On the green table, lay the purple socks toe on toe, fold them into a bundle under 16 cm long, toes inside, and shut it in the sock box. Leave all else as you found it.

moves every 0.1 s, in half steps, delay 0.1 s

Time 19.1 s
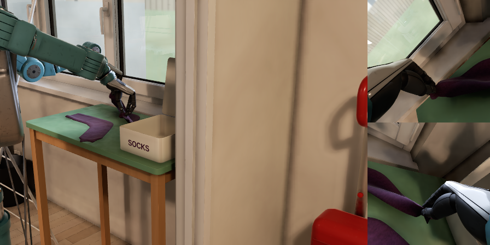C516 R443607659500600501600500499000t514537625i520550625m504551625e425549586 L422607736500600500429500430000t513462626i520449626m504451626e348570677

hold
hold
R500500500
hold
R500498496 L498498494
R498482473500496500500 L484482472500496500500
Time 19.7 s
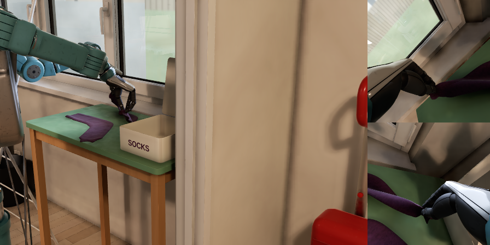C516 R443606659500600500600500499000t514537625i520550625m504551625e425549586 L422606736500600500429500430000t513462626i520449626m504451626e347570676

R495464446500492500500 L469464445500490500500
R496454431500490500500 L462454431500488500500
R493456429498488501500 L459456430500490500500
R482468438498490501500 L453468437498492501500e463532478
R466486447498494501500 L445486444498492501500
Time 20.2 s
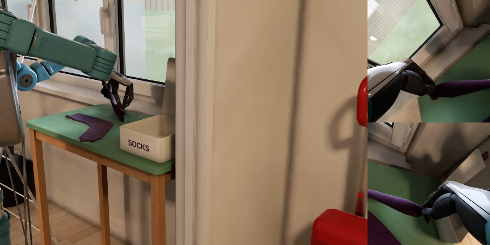C516 R442597644500600500600500508000t514537625i520550625m504551625e439549571 L413597721501600500434501425000t513462626i520449626m504451626e339580670

R451514459e505514481 L440514457
R443540471 L439540471
R446556479 L444556479
R449560482 L449560482
R452558483 L452558483
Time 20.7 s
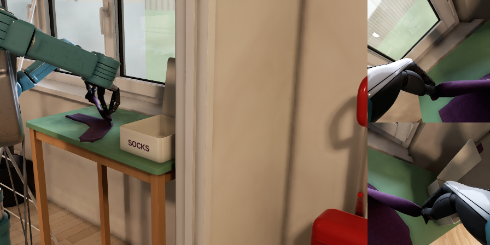C516 R429605635500600500600500509000t514537625i520550625m504551625e436556568 L398605712501600500437500423000t513462626i520449626m504451626e323589662

R454554482 L454554482
R456548483 L456550483
R459544484e482524499 L459546484
R459544484500498500500e483522500 L459542484
R462538485t502517494m501496498e482522499 L462538485i500511496
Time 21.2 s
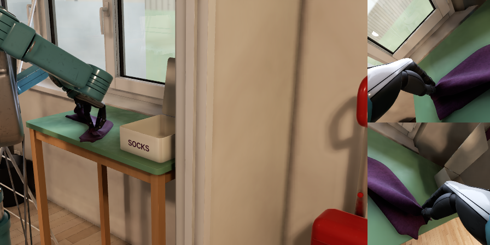C516 R417618631500600500600500509000t514537625i520550625m504551625e431564568 L386618708501600500436500423000t513462626i520449626m504451626e309593654

R475522491t502508497i500498499m500503500e487514499 L477522492t502491496i501503498m500497499
Rt501492499i501515502m500516501 L492506497t502508499i501486501m500487500
Rt501481499i501525500m500523500 Lt501520499i500475500m500475500
Rt501479499i501528499m500517499 Lt501523500i499475500m501480500
Rt500486500i500518498m500513500 Lt500516500i500483499m500485500
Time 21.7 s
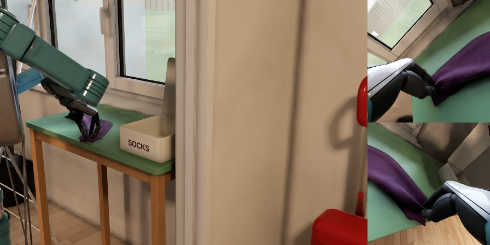C516 R413622629500600500600500510026t515526625i521565628m504568626e429566568 L382622706500600500437500423024t515473625i521434626m504433626e306593652

Ri500508499 Lt500506500i500493499m500493500
Rm500504500
hold
hold
R500504500 L500506500
R500510500 L500510500
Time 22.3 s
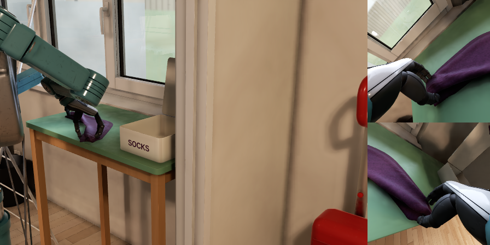C516 R413622629500600500600500510046t515516624i521577626m504577625e429566568 L382622706500600500437500423045t515483625i521423625m504423625e306593652

R500514500 L500514500
R500512500 L500512500
R500508500 L500508500i500501500
hold
hold
